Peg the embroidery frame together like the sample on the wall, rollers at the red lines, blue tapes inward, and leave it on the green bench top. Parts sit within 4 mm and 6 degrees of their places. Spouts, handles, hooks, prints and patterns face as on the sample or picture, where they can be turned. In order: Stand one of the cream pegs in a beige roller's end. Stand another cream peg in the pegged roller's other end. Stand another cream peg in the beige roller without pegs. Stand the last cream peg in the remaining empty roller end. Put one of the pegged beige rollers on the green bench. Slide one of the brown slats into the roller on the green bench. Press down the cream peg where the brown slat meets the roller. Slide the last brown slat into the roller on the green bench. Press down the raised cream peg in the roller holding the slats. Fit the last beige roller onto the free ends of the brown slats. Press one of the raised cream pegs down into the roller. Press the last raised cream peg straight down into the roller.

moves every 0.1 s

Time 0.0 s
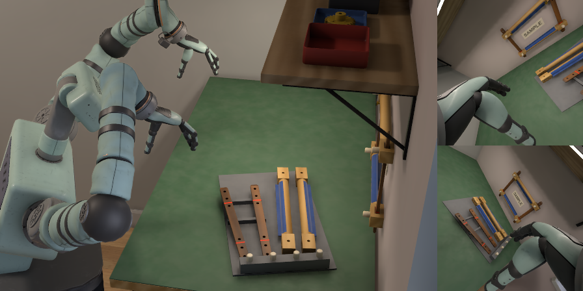C532 R470688554500600500597500524080t513490603i518589604m503590605e445682484 L482689651500600500403500476080t513510603i518411604m503410605e418684694

R499498500 L499498500
B502503504
B505511516
B510522530
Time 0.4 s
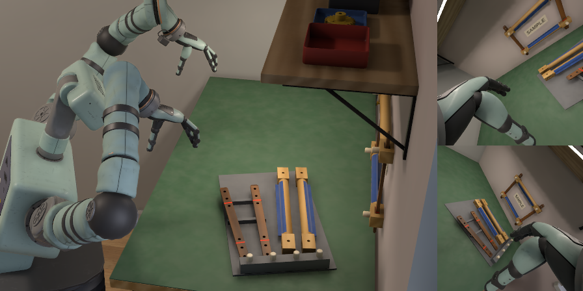C532 R472688560500600501596500527080t513490603i518589604m503590605e448682489 L480689656500600501404500473080t513510603i518411604m503410605e416684697

B514532544
B518540556
L498500504 B520546564
B521549568
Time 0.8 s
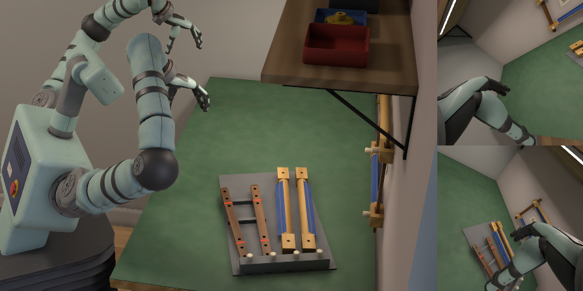C532 R476688597500600500591500541080t513490603i518589604m503590605e464681524 L470690694499600500409499458080t513510603i518411604m503410605e398685724

B521550569
B520548566
B518544560
L498498498 B516537551
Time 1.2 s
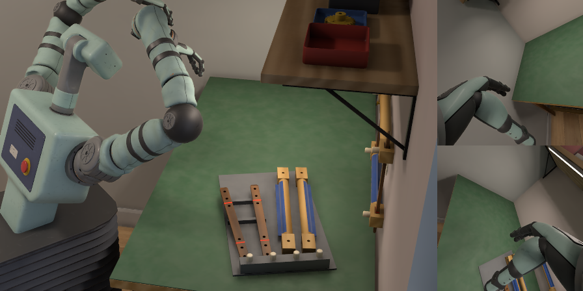C532 R471688648500600499580500561080t513490603i518589604m503590605e475682569 L443690741500600500420500439080t513510603i518411604m503410605e371684752

B513528539
B508518525
B503507510
hold
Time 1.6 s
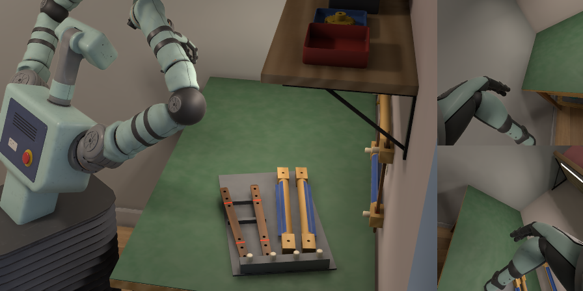C532 R467688662500600500576500565080t513490603i518589604m503590605e477682588 L434689753500600500425500434080t513510603i518411604m503410605e358684762

hold
hold
hold
hold
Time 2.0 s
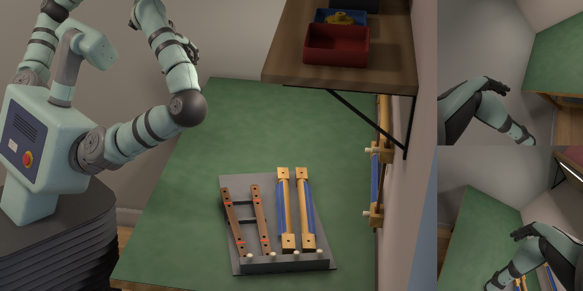C532 R468688661500600500576500565080t513490603i518589604m503590605e477682588 L435689752500600500424500434080t513510603i518411604m503410605e358684762

hold
hold
hold
R498499500
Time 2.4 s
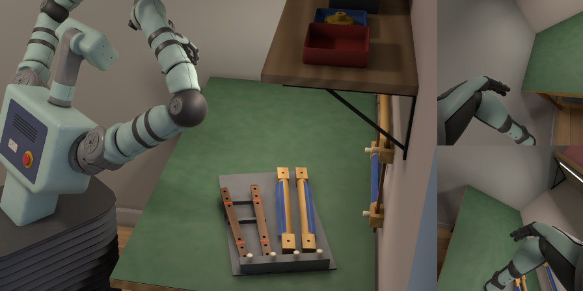C532 R468688661500600500576500565080t513490603i518589604m503590605e477682588 L435689752500600500424500435080t513510603i518411604m503410605e358684762

R496499502500500502500
R493499503501501504500 L499499500
R489500503501501506500
R486500504501501508500e506502511
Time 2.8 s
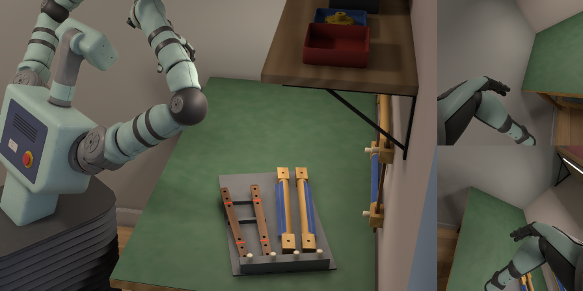C532 R464689663493600501576505565080t513490603i518589604m503590605e478681589 L435689752500600500424500435080t513510603i518411604m503410605e359684762

R483500505501502511500e508503514
R480501505500503513500e508503515
R477501505500503515500e508504516
R475501505500503517500e510506518
